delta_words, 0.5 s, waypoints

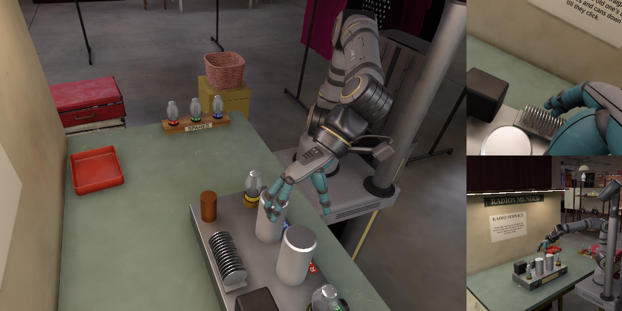R 132 405 357, 6 94 -33, -99 0 -17, 81, tips 13 -10 103, 18 89 104, 3 90 105. Base. Camera 618, 3 62 78, 100 -4 0

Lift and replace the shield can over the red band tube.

R right 6 down 60 near 19 tipnear 1t500500500i500499500m500499500 B500500500
